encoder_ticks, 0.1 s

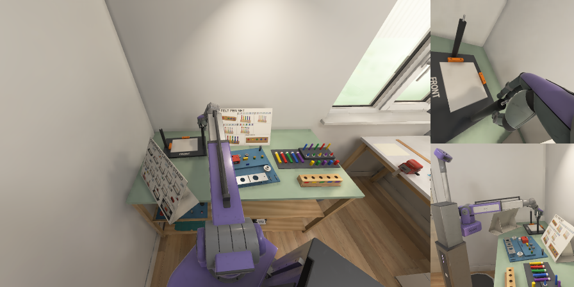R joints 44 93 194 23 -63 -40, 648 -471 1016, 0 0 -100, 99 -16 0, 25, tips 15 26 122, 23 68 123, 7 63 123, -9 32 79, -18 32 70. Torso joints 683. Base. Head -49 44. Camera 11 107 1667, 48 -54 -69, -75 -66 0
2548,3105,194,2304,1334,1598,25,15,26,122,23,68,123,7,63,123,-9,32,79,-18,32,70,683,0,0,2048,1496,2543

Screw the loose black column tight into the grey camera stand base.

2548,3105,194,2304,1334,1598,17,15,32,122,23,63,123,6,63,123,-9,32,78,-18,32,70,683,0,0,2048,1496,2543
